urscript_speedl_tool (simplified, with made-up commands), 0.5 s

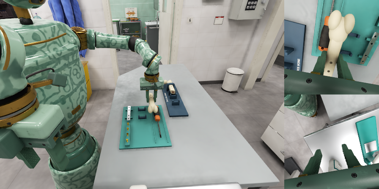R -187 244 153, 0 100 0, 100 0 -9, 51. L 34 420 594, -1 100 1, -100 -1 -5, 26. Base. Camera 1345, -2 54 84, 100 3 0

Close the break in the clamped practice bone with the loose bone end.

right: speedl(in_tool([0.000, 0.000, 0.000, 0.00, 0.00, 0.00]), a=5)
right: rq_move(138)
left: speedl(in_tool([-0.100, -0.216, -0.030, 0.00, 0.01, 0.02]), a=5)
left: rq_move(219)
set_base([0.000, 0.000, 0.000])
